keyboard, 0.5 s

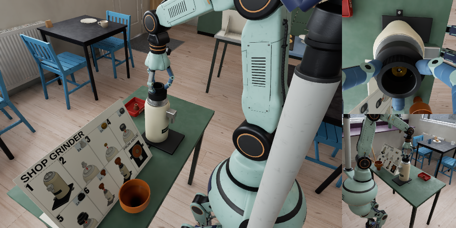R -29 446 706, 1 100 0, 57 -1 -82, 49, tips 0 -32 146, 28 16 145, -29 16 146. Base. Camera 742, 4 64 77, 100 -6 0

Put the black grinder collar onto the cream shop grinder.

> f9 e10 x15
